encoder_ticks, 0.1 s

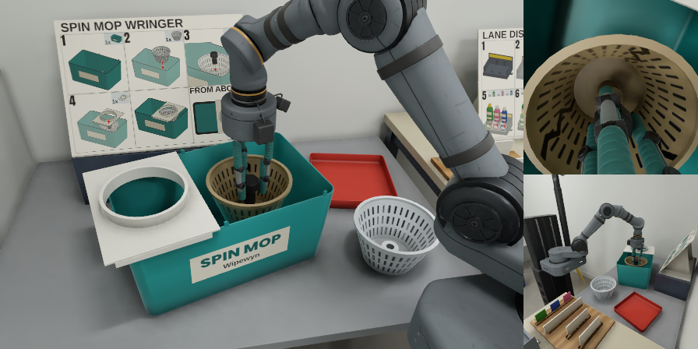R joints -35 -9 35 87 -19 68 -142, 488 370 154, 0 -1 -100, 22 98 -1, 38. Torso joints 673. Camera -190 466 691, 79 -14 -59, -16 -99 2
1655,1946,2452,3033,1830,2827,429,38,673

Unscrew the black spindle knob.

1655,1946,2453,3032,1829,2827,430,33,673
